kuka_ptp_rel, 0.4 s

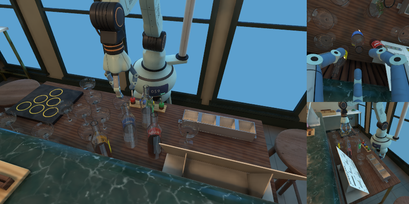R joints 29 17 81 6 76 -75, 447 -226 320, -1 4 -100, 71 70 2, 54, tips 0 -38 147, 29 17 147, -29 17 147. Torso joints 273. Base. Camera 1004 -227 714, -75 16 -64, 21 98 -1

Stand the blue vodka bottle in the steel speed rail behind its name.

PTP_REL {A1 -1.54, A2 0.35, A3 2.27, A4 -2.05, A5 -4.03, A6 -1.96}
GRIP(30.9)
SET_thumb({thumb_x 0.0, thumb_y 9.5, thumb_z -2.9})
SET_index({index_x -12.6, index_y -8.1, index_z -4.8})
SET_middle({middle_x 12.9, middle_y -8.0, middle_z -4.8})
